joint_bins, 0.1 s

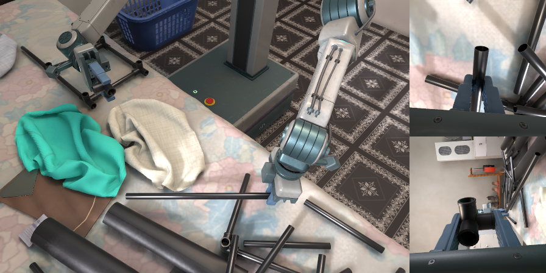R joints 34 -15 35 85 -69 157, 667 152 216, 16 99 0, 3 -1 -100, 43. L joints 18 35 57 40 -77 -67, 544 584 76, 9 -8 -99, 74 68 1, 15. Torso joints 674. Camera 914 725 744, -45 -44 -78, -70 71 0

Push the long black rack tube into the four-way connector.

128 128 128 128 128 128 77 128 129 139 127 120 137 0 128
